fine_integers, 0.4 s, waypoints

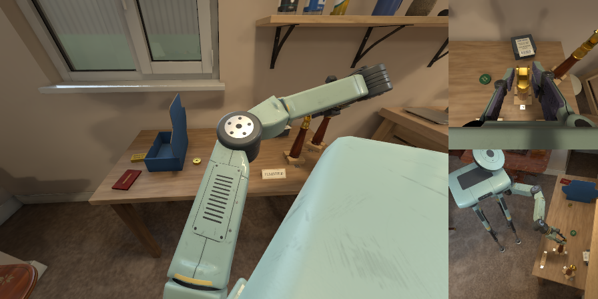R 336 -740 1019, 54 -55 -64, -71 -70 0, 34. Base. Camera 213 -65 1272, 53 -60 -61, -75 -66 0
33559,-73985,101860,23832,-9928,11118,3368,0,0,0

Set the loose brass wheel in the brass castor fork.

33031,-73237,102533,23837,-9956,11162,6365,-40,19,7
